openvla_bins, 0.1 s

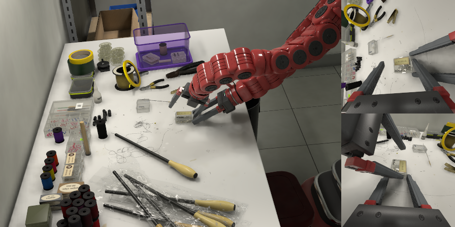R 87 10 1955, -83 46 32, 3 -52 85, 49. L 45 -14 1945, -31 42 85, 92 36 16, 80. Camera 1047, -9 -85 -52

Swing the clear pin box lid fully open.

128 128 128 128 128 128 127 126 125 126 128 128 128 255
